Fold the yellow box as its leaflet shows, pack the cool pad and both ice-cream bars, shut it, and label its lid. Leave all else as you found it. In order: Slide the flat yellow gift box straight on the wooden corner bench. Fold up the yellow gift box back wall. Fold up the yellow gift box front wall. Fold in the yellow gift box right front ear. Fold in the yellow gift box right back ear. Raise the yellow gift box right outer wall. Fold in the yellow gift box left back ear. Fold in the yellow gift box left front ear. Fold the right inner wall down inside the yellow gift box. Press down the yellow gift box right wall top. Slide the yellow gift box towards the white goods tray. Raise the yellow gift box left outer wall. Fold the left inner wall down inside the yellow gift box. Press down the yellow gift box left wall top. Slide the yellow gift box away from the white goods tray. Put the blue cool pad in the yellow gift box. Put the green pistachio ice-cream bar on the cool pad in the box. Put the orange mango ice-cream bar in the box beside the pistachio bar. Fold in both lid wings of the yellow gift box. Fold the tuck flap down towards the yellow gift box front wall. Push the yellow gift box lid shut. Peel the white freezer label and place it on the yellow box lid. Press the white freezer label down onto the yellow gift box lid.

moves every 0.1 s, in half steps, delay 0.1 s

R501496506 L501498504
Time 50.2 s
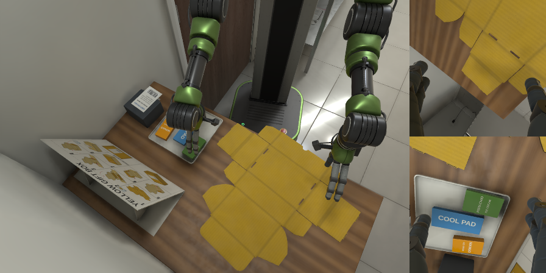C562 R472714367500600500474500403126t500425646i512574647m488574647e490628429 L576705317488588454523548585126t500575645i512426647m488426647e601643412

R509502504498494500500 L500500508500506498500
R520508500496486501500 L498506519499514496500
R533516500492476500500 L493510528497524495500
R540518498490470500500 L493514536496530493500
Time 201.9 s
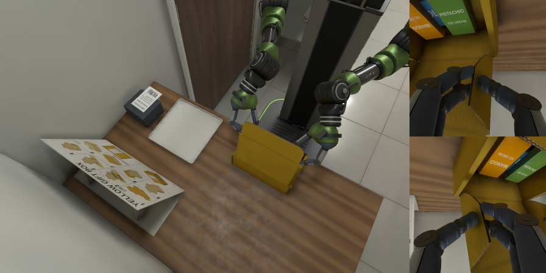C562 R515710363497562422600498495000t500493641i512510646m488504644e552675490 L556710335437560451559497420000t500507642i512489646m488496643e655675420

R517530515468494524500i500472483m500487492 L509530520467506522500
R515530514471494522500 L507530517470506520500
R513528513473494521500 L507528514472504519500
R511526512475494520500 L506526513472504516500t500479489i500528482m500509495
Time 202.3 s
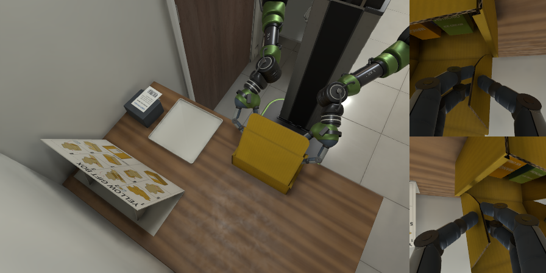C562 R516715366491547412599509495000t500493641i512510646m488504644e552673497 L558714337430543443559491420000t500507641i512489645m488496643e661673423

R510522510478494517500 L507522510476506514500
R508518509482492512500 L506518508481506511500
R507514507488492508500t500520490i500472482 L503514508487506506500
hold
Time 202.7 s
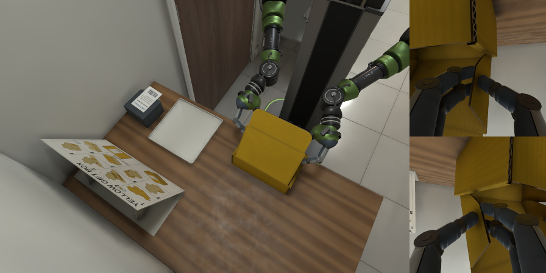C562 R517717367490536407599516496000t500493641i512510646m488504644e552673499 L559717338426531440559486420000t500507641i512490645m488496644e662673423

hold
Li500528482
Ri500471481
hold
Rt500510496i500484492m500494497
Rt500501500i500499500m500500501 Lt500480490i500529481
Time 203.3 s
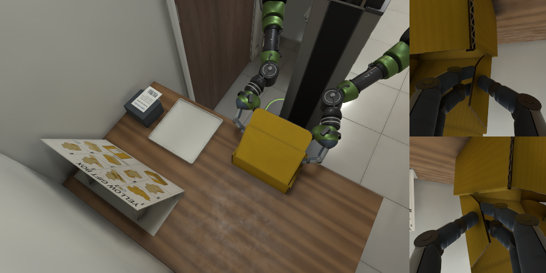C562 R517717367490535407599516496000t500492642i512510646m488504644e552673499 L559717338426530440559486420000t500507641i512490645m488496644e662673423

Rt500499500i500501500m500502500
Rt500497500i500503500m500503500
Rm500503499
Ri500501499
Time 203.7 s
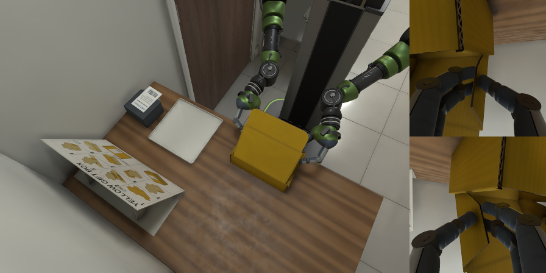C562 R517718367491535407599517497004t500489642i512514647m488507644e552672499 L559717339426530440558486420000t500507642i512491644m488495644e662673423

hold
hold
R501498504t500494501i500504500m500508501
R502496511t500490503i500505501m500509502
R501488530501500502500t500486503i500507501m500511502
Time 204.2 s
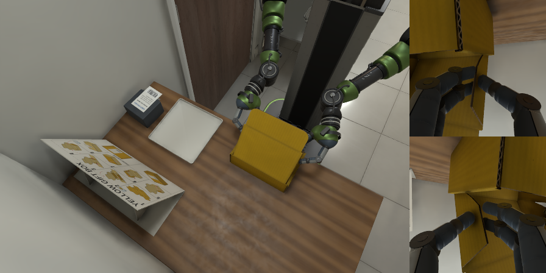C562 R517718368492535407599517498014t500484643i512517646m488513645e552672500 L559717339426530440558486420000t500507642i512491644m488495644e662673423

R501476555t500487503
R492460571505504504500t500490502i500503500m500505501 Li500528481m500510495
R478446571508510509500t500501501
R461434560515516512500t500502500i500503500m500504501
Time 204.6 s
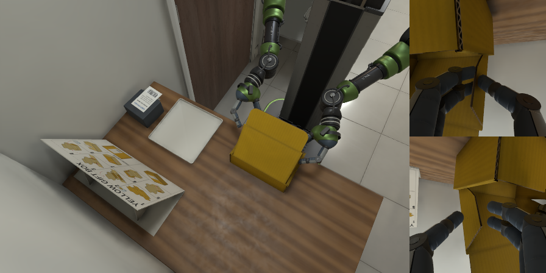C562 R516712377489538408598519496032t500471646i512521647m488521646e555669509 L559717339425530441558486420000t500507642i512491644m488495644e662673423

R450426551520518515500t500503499m500504500
R447422536526518514500
R451420521530518511500 Lt500481490i500529480
R462420497532516507500t500497500i500503500m500503500
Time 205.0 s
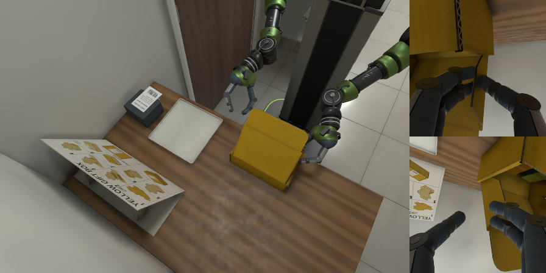C562 R507700384477548415595528489032t500474645i512524647m488524646e558667512 L559717339426530441558486420000t500507642i512491644m488495644e662673423

R472420473537512504500
R481422455539508500500t500498500
R485424445542504498500
R489428442543500495500t500497500i500503500m500503500
